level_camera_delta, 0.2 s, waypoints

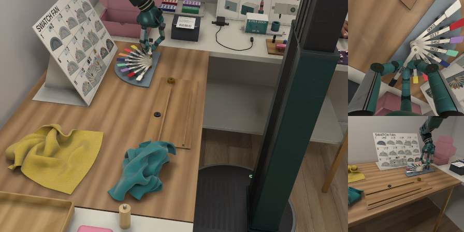R -50 693 1365, 0 100 0, -100 0 -2, 10, tips 0 -16 152, 11 6 151, -11 6 151. Base. Camera 766, 4 60 80, 100 -7 0

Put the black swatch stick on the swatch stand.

R500506500500499500490t500505498i497498499m504498498 B500500501
